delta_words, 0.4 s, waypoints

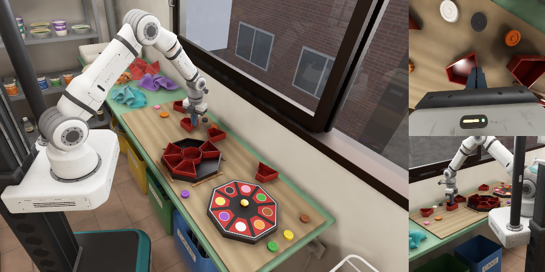R -7 730 1060, 0 100 0, 89 0 -46, 2. Base. Camera 1601, 4 61 79, 100 -6 0

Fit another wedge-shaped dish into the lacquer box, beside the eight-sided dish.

R right 23 up 52 near 51 ccw 3 close 2
